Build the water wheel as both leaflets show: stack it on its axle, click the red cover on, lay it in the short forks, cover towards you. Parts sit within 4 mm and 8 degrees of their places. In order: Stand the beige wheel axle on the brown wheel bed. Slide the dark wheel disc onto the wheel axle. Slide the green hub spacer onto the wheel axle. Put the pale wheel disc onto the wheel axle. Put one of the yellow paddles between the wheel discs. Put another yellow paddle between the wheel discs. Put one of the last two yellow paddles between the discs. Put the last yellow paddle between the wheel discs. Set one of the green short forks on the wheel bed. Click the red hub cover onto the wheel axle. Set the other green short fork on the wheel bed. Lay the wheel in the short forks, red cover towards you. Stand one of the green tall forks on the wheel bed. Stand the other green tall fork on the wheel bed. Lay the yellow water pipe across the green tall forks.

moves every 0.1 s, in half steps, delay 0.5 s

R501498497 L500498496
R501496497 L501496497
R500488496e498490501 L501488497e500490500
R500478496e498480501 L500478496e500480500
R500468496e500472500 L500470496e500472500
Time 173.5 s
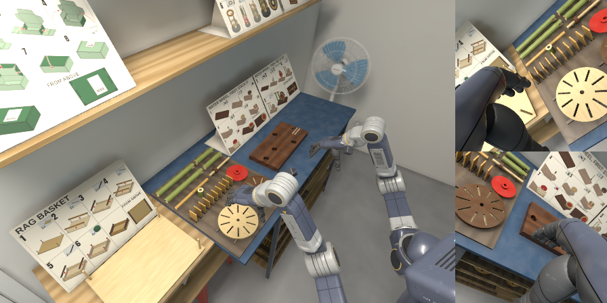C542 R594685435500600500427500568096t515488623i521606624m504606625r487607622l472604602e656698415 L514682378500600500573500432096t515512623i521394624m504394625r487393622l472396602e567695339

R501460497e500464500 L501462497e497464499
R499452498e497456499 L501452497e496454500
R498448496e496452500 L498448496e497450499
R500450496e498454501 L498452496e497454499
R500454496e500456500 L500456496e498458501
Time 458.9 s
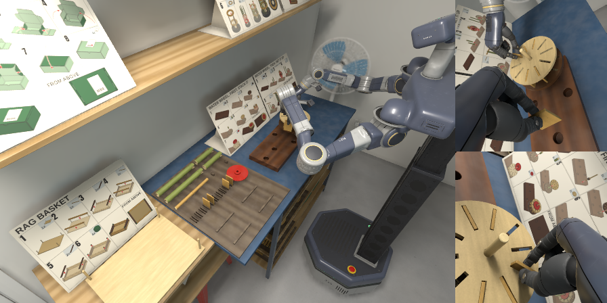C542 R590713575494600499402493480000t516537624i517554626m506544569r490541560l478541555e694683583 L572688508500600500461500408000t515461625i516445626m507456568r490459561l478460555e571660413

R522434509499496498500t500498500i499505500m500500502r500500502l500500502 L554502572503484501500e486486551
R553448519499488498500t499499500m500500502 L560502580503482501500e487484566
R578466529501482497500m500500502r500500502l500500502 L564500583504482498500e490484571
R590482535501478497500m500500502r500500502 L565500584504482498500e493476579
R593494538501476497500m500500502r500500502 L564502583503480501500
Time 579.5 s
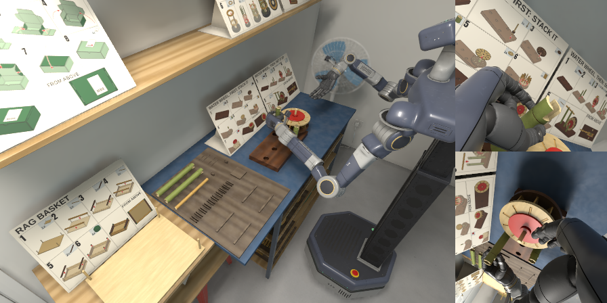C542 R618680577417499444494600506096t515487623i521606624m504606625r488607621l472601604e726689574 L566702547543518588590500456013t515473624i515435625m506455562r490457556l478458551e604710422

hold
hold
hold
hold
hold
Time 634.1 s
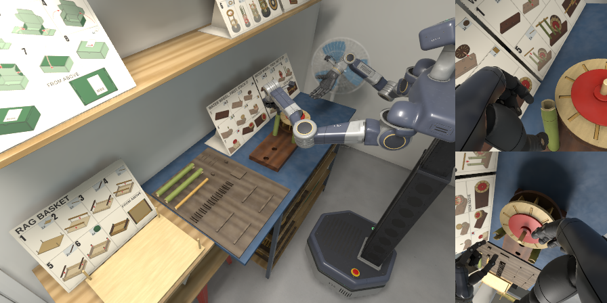C542 R618680577417499444494600507096t515487623i521606624m504606625r488607621l472601604e726689575 L565701553530595500518494402029t515483624i515423626m506456575r490460566l479461560e576664453

L511500510489516514500
L510502511489514514500
L511502510489514514500
L511500510489514514500
L511502508489514514500
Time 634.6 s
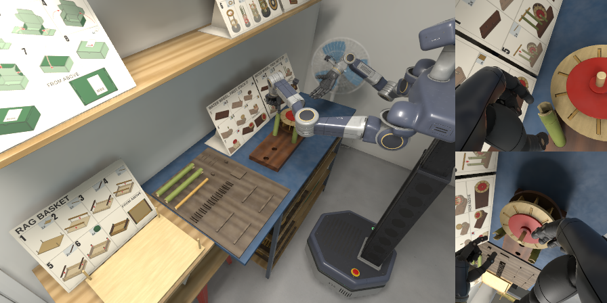C542 R618680577417499444494600507096t515487623i521606624m504606625r488607621l472601604e726690575 L567702556516598485506484401029t515483624i515423626m506456575r490460566l479461560e578658463

L511502508489514514500
L509502509489514514500
L508502507492512511500
L506500504495508509500
L504498498
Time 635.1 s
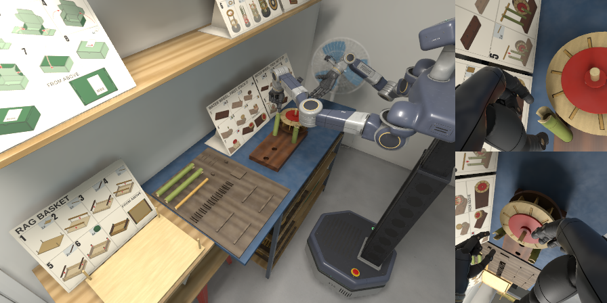C542 R619680577417499444494600507096t515487623i521606624m504606625r488607621l472601604e726690575 L569703560500596473495473404029t515483624i515423626m506456575r490460566l479461560e584653473

hold
hold
hold
hold
hold
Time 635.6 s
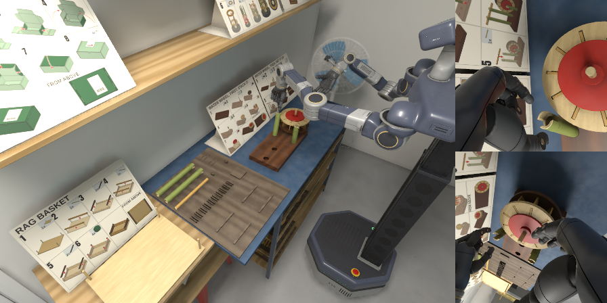C542 R619680577417499444494600507096t515487623i521606624m504606625r488607621l472601604e726690575 L570703562487593466488464407029t515483624i515423626m506456575r490460566l479461560e589651481

hold
L502500495
hold
hold
hold
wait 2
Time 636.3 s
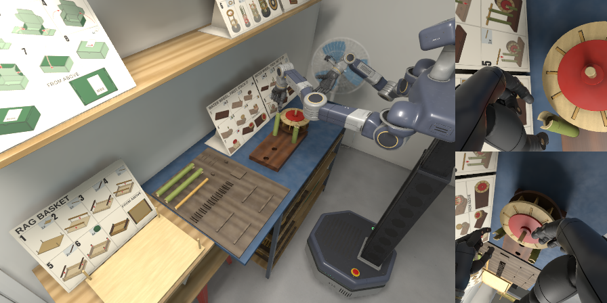C542 R619680577417499444494600507096t515487623i521606624m504606625r488607621l472601604e726690575 L570703562487593466488464407029t515483624i515423626m506456575r490460566l479461560e589651481

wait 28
L501508493
L499516489498500501500
L498524486
L498526486
L498524486
L498518487
L500512491
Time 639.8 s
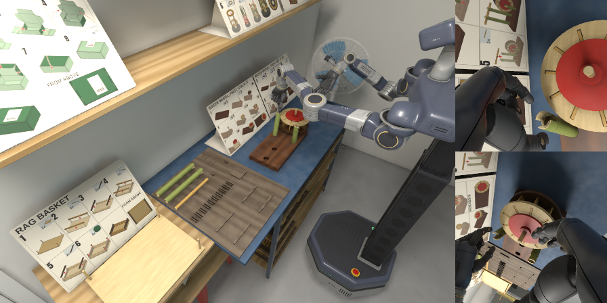C542 R619680577417499444494600507096t515487623i521606624m504606625r488607621l472601604e726690575 L571705561487593466488464407029t515483624i515423626m506456575r490460566l479461560e589651480

L499508494
hold
hold
Lt501496500i500505500
Lt501495500
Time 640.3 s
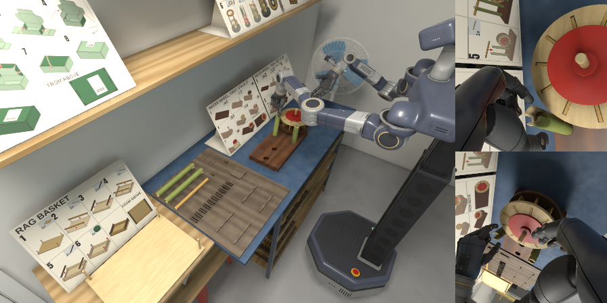C542 R618680577417499444494600507096t515487623i521606624m504606625r488607621l472601604e726690575 L570711559487593465488463408029t515483624i515423626m506456575r490460566l479461560e587655477

Lt500495500i500506500
Lt500496500i500506500
Lt500496500i500506500
Lt500496500i500506500
Lt500496500i500506500
Lt500495500i500506500
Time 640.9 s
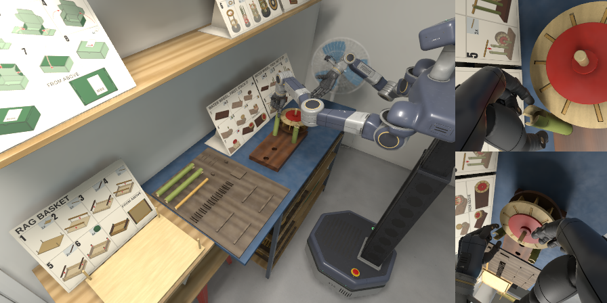C542 R619680577417499444494600507096t515487623i521606624m504606625r488607621l472601604e726690575 L569712559487593465488463408024t515481624i515427626m506456575r490460566l479461560e587656477

Lt500497499i500504499
Lt500493498i501507497m500500498r500500498l500499498
Lt500491498i501509497m500500497r500500497l501500497
Lm500500497r500500497l501500497
Lt501490498i501509498m500500497r500500497l501500497
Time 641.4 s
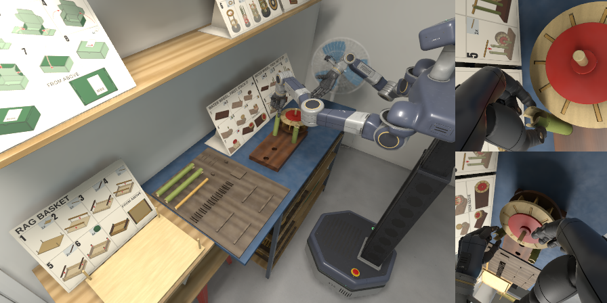C542 R619680577417499444494600507096t515487623i521606624m504606625r488607621l472601604e726690575 L570712559487593465488463408015t515475625i515434626m506456575r490460566l479461560e587656477

Lm500500497r500500497
Lm500500497r500500497l500500498
Lm500500497r500500497l500500498
hold
Lm500500497r500499497l500499498
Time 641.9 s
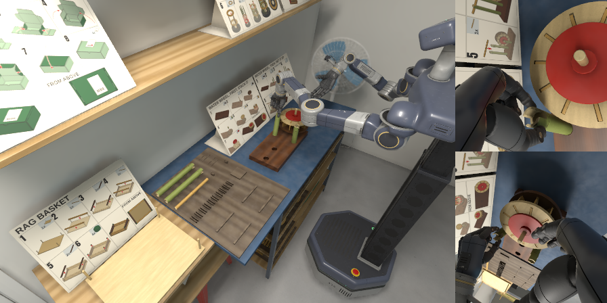C542 R618680577417499444494600507096t515487623i521606624m504606625r488607621l472601604e726690575 L569712559487593465488463408013t515474624i515436625m506456572r490460564l479461557e587656477

hold
Lm500500497l500499498
Lm500500497r499499499l500499499
hold
hold
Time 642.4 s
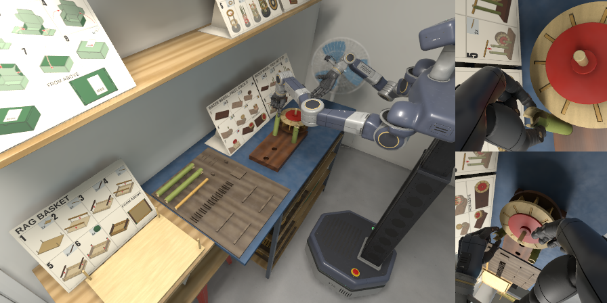C542 R619680577417499444494600507096t515487623i521606624m504606625r488607621l472601604e726690575 L570712559487593465488463408013t515474624i515436626m506456568r490460559l479461554e587656477

Lm500499499r500499499l500499499
hold
hold
hold
hold
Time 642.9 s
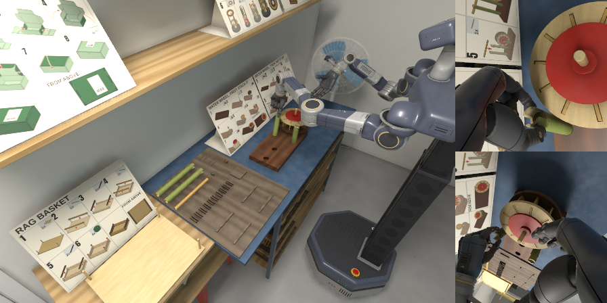C542 R619680577417499444494600507096t515487623i521606624m504606625r488607621l472601604e726690575 L570712559487593465488463408013t515474624i515436626m506456563r490459557l478459552e587656477

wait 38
L501498493502504499500
L500498491503508496500e496496491
L498496487506510495500
L498496486506512495500
L499496485508512494500
L499496485508512494500
L498496486508512494500
L498496486508512494500
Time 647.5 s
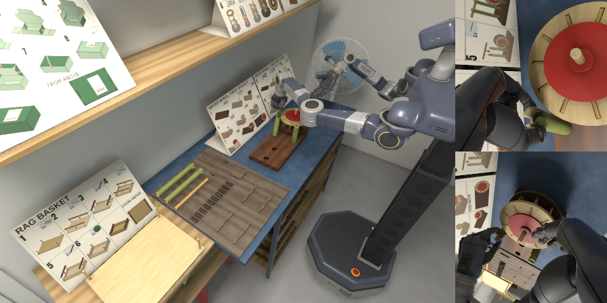C542 R619680577417499444494600507096t515487623i521606624m504606625r488607621l472601604e726690575 L570712558487593467484465408014t515474624i515436626m506455562r490458556l478458551e586655476

L498496486508512494500
L498496486508514494500
L498496486508514494500
L498496486506512495500t499491498r500499500
L496496486506512495500
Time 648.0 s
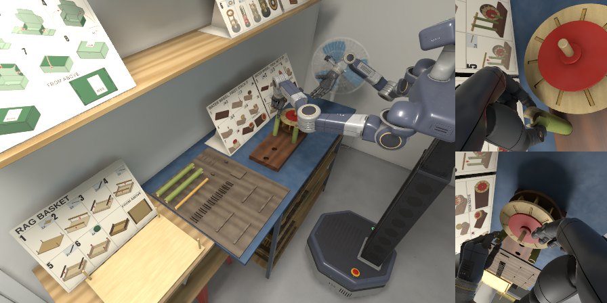C542 R619680577417499444494600507096t515487623i521606624m504606625r488607621l472601604e726690575 L569711555489596476471473408014t516474624i515436626m506455562r490458556l478458551e582658470

L498498486508512494500
L495498485508512494500
L496498486508514494500
L497498488508512494500
L496498486506512495500
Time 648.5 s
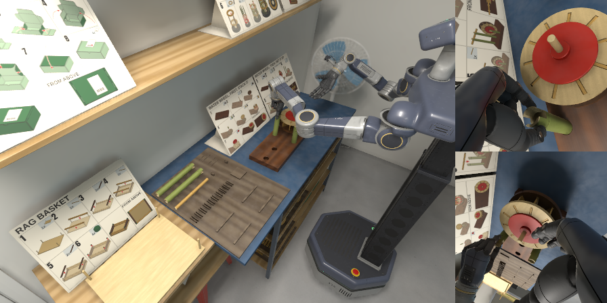C542 R618680577417499444494600507096t515487623i521606624m504606625r488607621l472601604e726690575 L568710552491598484459482411014t515474624i515436626m506455562r490457556l478458551e580661465

L496498486506512495500
L496498486508512494500
L497502488506510495500
L498508492504506498500
L500510496
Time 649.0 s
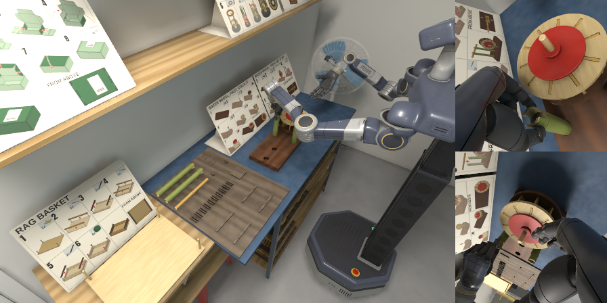C542 R618680577417499444494600507096t515487623i521606624m504606625r488607621l472601604e726690575 L567710550495600493448492415014t514474624i515436626m506455562r490457556l478458551e579664461

L501512497
L501510497
L503508496
L503504496
hold
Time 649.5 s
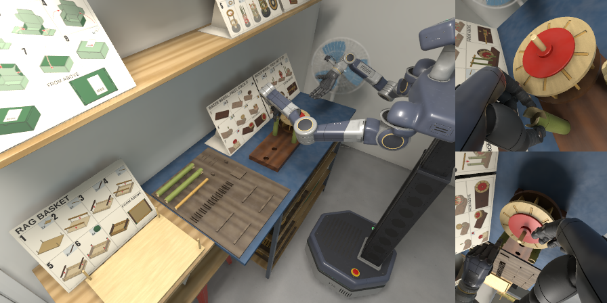C542 R618680577417499444494600507096t515487623i521606624m504606625r488607621l472601604e726690575 L566711548499600498440498420014t514474624i515436626m506455562r490457556l478458551e579666460

hold
hold
hold
hold
hold
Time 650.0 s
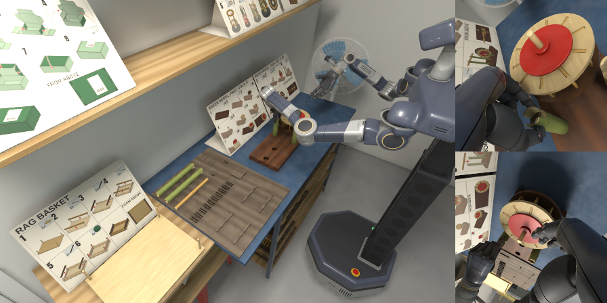C542 R619680577417499444494600507096t515487623i521606624m504606625r488607621l472601604e726690575 L566714548499600498440498420014t514474624i515436626m506455562r490457556l478458551e579667460

hold
hold
hold
hold
hold
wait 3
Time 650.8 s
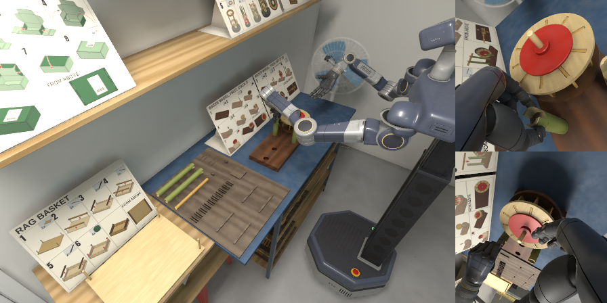C542 R618680577417499444494600507096t515487623i521606624m504606625r488607621l472601604e726690575 L566714548499600498440498420014t514474624i515436626m506455562r490457556l478458551e579667460

hold
hold
Lt502491498
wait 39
Lt500493498i501507498
Lt500497499i500503499
Lt500501500i500499500
Lt500502500i500498500
Lt500503500i500497500
Lt500504500i500496500
Lt500507500i500490500m500501505r500502504l500501501
Lt500505500m500501506r500501504l501502505
Lm500500506r500503504l500502504
Lm500500506r500501505l501502504
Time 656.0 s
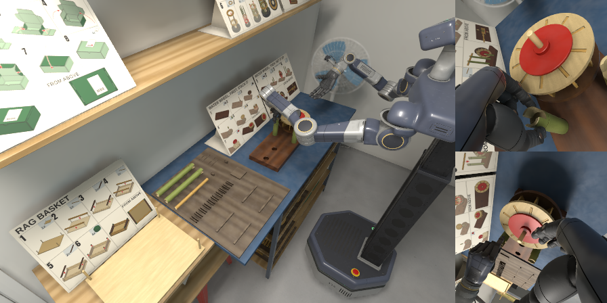C542 R618680577417499444494600507096t515487623i521606624m504606625r488607621l472601604e726690575 L566714548499600498440498420016t515476624i515434626m506455562r490457556l478458551e579667460

R501500497t500507501i500494501m500496500r500496500l500499501 Lm500500505r500501505l500501505
R501510497i500493501m500495500r500495500 L501486497m500501504r500499503
R501524497t500505501i500495501m500495500r500495500 L500472496t500496500i500504500r500500503e495480503
R501546497m500496500r500497500 L499450485t500495500i500505500
R502568499 L498432468502496499500i500505500m500500501r500500501
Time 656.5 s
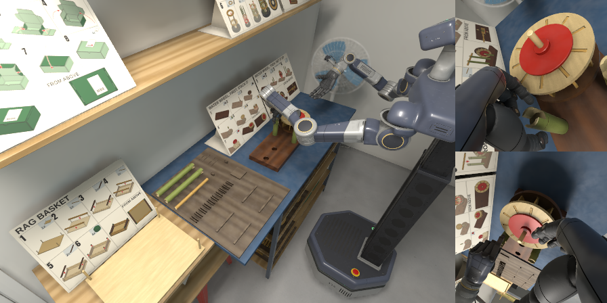C542 R618680577417499444494600507096t515487623i521606624m504606625r488607621l472601604e726690575 L566714548499600498440498420028t515483624i515424625m506456568r490459560l478460554e579667460

R500586500 L494440436502490499500t500496500i500505500l501500500
R499596498e502536466 L489460408500486500500t500496500
R498598496e502532468 L486470396499484498500t501500500i500502500e482506398
R498596496e498530468 L485472394501484497500t501495499i501506499m500500499r500500499l500500499e490506401
R495590494e492526473 L486472396501486497500t501500500i500502500m499500500r499500500l500500501e498508403
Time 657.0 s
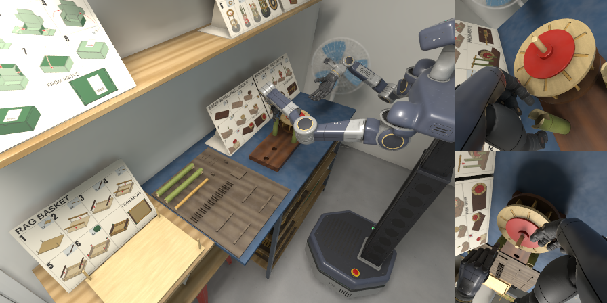C542 R618686577417499444494600507091t515494624i521599625m504601625r488601622l472600605e726693572 L566708547498600498440498420023t515480624i515427626m506457574r490460566l478461559e578664458

R489578490 L489472397499486498500t500496499i500505499m500500499r500500499l500500499e505506409
R486554489 L489472397499484498500t499500500i499498500m500500501r500500501l500500501e512506413
R486530489 L487472398499484498500e516502417
R492512493 L488474404500486500500t500501501e519500424
L489476412500488500500
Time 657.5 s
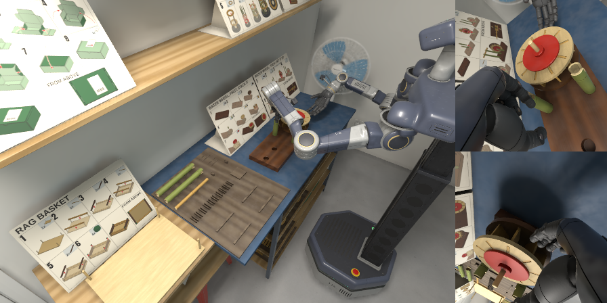C542 R618713577417498444494600507090t515494624i521599625m504599625r488600622l472600605e727703562 L563696524499600499451499413016t515476624i515432625m507457574r490460566l479461559e573664433

L493482435499492498500
L497488461499494498500
L499494483
L500498496
hold
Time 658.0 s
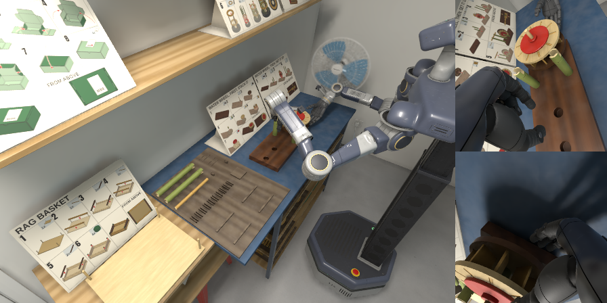C542 R614726575417499444494600507090t515494624i521599625m504599625r488600622l472600605e725707559 L559688495499600500464500407015t515474624i515433625m506457575r490460566l479461560e577666408

hold
hold
hold
hold
L503498501
